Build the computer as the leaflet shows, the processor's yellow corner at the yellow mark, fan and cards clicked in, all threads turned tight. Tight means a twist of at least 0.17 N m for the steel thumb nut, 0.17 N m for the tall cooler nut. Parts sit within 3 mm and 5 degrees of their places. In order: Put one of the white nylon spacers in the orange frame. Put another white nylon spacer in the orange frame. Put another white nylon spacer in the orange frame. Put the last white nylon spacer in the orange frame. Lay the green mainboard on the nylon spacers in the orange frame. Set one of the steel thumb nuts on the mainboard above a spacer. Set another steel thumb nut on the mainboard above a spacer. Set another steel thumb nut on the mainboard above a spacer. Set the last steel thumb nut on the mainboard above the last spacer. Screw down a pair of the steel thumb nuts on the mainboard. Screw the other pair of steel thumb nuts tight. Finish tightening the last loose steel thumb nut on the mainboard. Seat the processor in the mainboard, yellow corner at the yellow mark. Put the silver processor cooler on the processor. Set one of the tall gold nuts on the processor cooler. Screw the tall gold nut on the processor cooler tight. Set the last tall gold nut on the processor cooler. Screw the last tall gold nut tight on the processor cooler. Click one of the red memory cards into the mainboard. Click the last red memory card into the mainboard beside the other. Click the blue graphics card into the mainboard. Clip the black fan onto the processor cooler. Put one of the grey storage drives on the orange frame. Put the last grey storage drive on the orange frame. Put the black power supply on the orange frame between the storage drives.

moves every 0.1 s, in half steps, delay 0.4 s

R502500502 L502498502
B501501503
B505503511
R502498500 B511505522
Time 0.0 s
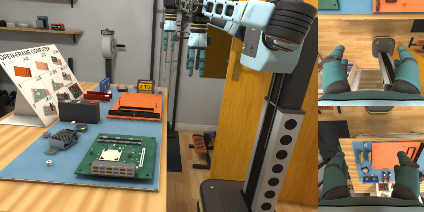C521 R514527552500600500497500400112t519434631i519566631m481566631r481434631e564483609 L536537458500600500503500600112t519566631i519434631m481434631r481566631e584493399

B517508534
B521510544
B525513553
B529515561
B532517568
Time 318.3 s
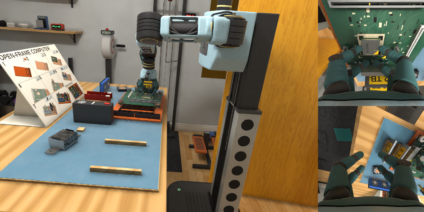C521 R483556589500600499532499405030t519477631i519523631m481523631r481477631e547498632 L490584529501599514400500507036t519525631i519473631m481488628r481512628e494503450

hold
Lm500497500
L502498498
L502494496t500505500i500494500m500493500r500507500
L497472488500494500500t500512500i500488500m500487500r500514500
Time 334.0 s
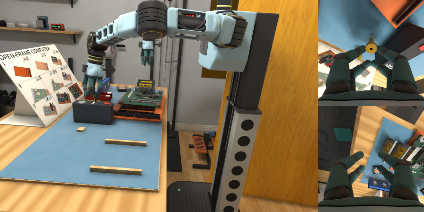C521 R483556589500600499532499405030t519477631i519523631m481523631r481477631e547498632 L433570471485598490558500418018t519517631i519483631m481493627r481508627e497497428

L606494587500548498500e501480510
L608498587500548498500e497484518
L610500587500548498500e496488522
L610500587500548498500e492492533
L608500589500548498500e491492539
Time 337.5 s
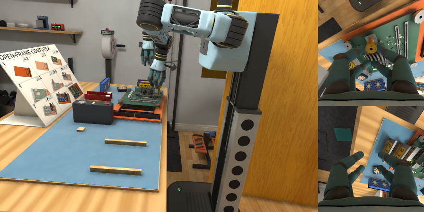C521 R483556589500600499532499405030t519477631i519523631m481523631r481477631e547498632 L499572526487599506456500410018t519517631i519483631m481493627r481508627e494491452

L521498507498646498500
L522498504498652500500
L524498498498656500500
L524498494498656500500e498516500
L521498489496656502500e498514504
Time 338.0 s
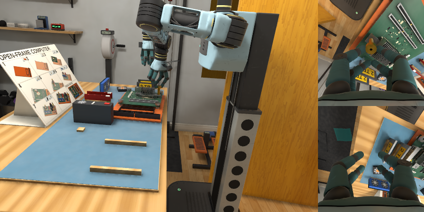C521 R483556589500600499532499405030t519477631i519523631m481523631r481477631e547498632 L502572528494599511414500450018t519517631i519483631m481493627r481508627e494492451

L519500487498652502500t500494498i500510497r500499500e501506510
Re498498498 L515500485498636502500t500498500i500503499m500501500
L511498485498612502500t500501500i500499500m500499500r500501500
L507498489498574502500t500503500i500497500m500497500r500503500
Lt500504500i500497500m500496500r500504500
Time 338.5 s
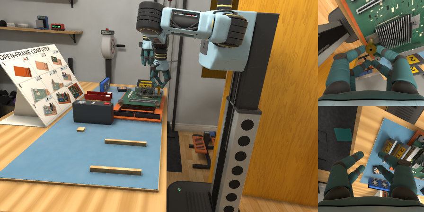C521 R483556589500600499532499405030t519477631i519523631m481523631r481477631e547497632 L506572528506599509416500555018t519517631i519483631m481493627r481508627e494495450

L504500496500514502500
Lt500501500
Lm500494502r500505502
Lm500492503r500507503
Lm500491503r500508503
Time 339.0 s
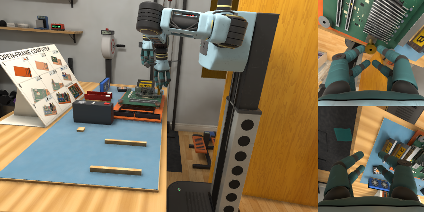C521 R483556589500600499532499405030t519477631i519523631m481523631r481477631e547497632 L508572526509600503464500593025t519521631i519479631m481490627r481511627e494495451

L502498498500496500500t500501500m500493502r500506502
L500498502500470500500r500504501
L498498506500438500500r500503501
L493498509500400500500m500498500
L489498511500374500500
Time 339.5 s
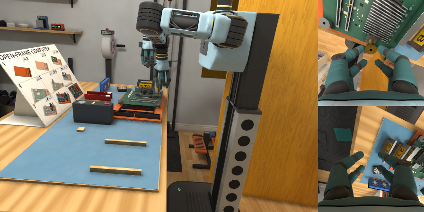C521 R483556589500600499532499405030t519477631i519523631m481523631r481477631e547497632 L508572525508600503465500594026t519521631i519478631m481482630r481518630e494495451

L485498509500356500500e502486506
L482500507500348500500
L482500503500346500500
L480498499500346500500
L481498493500346502500e503484508
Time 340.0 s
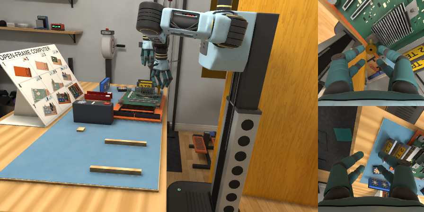C521 R483556589500600499532499405030t519477631i519523631m481523631r481477631e547497632 L507572527505600507419500559027t519522631i519478631m481478631r481521631e494495451

L481498487500346502500e503482508
L485500483500346502500
L489498481502346500500
L492498478502344500500e500496502
L496498476500344500500e502490506
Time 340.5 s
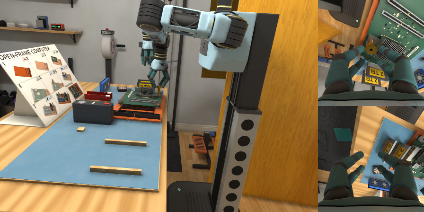C521 R483556589500600499532499405030t519477631i519523631m481523631r481477631e547498632 L502572528496600507411500454027t519522631i519478631m481478631r481521631e494492452

L502500476500346500500
L508500475500346500500
L512498477500346500500e500498502
L515498479500346500500e500498502
L519500483500346500500e500496504
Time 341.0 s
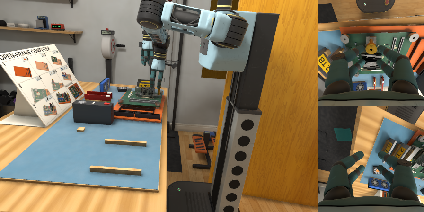C521 R483556589500600499532499405030t519477631i519523631m481523631r481477631e547497632 L500572524492600500502500400027t519522631i519478631m481478631r481521631e495490453

L521500489500346500500e500498504
L524500494500346500500e503494508
L524498498500348500500t500495500i500505500m500504500r500495500
L522498500500364500500
L518498503500394500500t500495500i500505500m500504500r500495500
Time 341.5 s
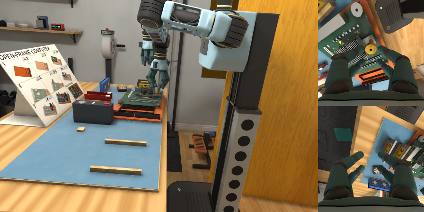C521 R483556589500600499532499405030t519477631i519523631m481523631r481477631e547497632 L502572520496600493585500447027t519522631i519478631m481478631r481521631e495489453

L508498499500458500500t500501500i500500499m500504501r500495500
L498500496500524500500t500501500m500504501r500497500
L490500495500586500500t500497499i500504499m500501500r500498499e500500504
L484500495500624500500t500493498i500510497m500505497r500494497
L482498497500644500500t500490497i500514496m500509496r500489496
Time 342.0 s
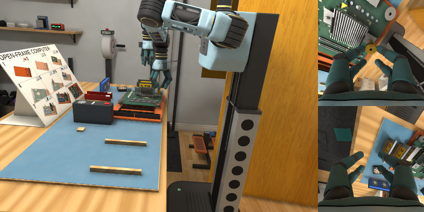C521 R483556589500600499532499405030t519477631i519523631m481523631r481477631e547497632 L506572520504600493588500548021t519518631i519481632m481482631r481517631e495488454

L480498501500652500500t500490497i500515495m500510496r500489496
L480498505500654500500e500502502
L483498511500654502500
L487498515500654502500i500514495
L491498519500654500500
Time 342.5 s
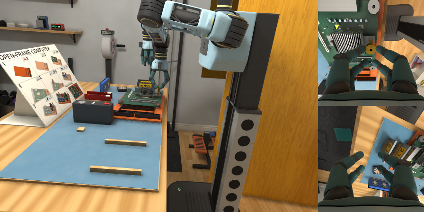C521 R483556589500600499532499405030t519477631i519523631m481523631r481477631e547497632 L503572520499600492598500482018t519517631i519482631m481489629r481508628e495489454

L495498520500656500500e498508496
L499498520500656500500e500502498
L505498520502654500500e500500498
L511498519502654500500
L515498517500654500500
